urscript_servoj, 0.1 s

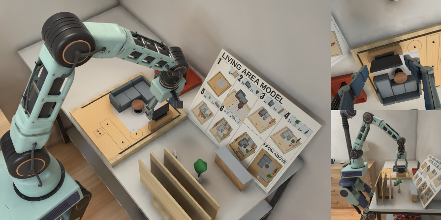R joints 15 25 3 108 15 50 74, 488 -41 126, 2 22 -98, -100 10 1, 88. Torso joints 306. Base. Camera -66 -618 1143, 43 43 -79, 72 -70 1
servoj([0.2703, 0.4412, 0.0578, 1.8768, 0.2564, 0.8731, 1.2834])
rq_move(93)
set_torso([0.306])
set_base([0.000, 0.000, 0.0000])

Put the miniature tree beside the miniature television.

servoj([0.2352, 0.3703, 0.0191, 1.8533, 0.1797, 0.9483, 1.3467])
rq_move(104)
set_base([0.000, 0.000, 0.0001])
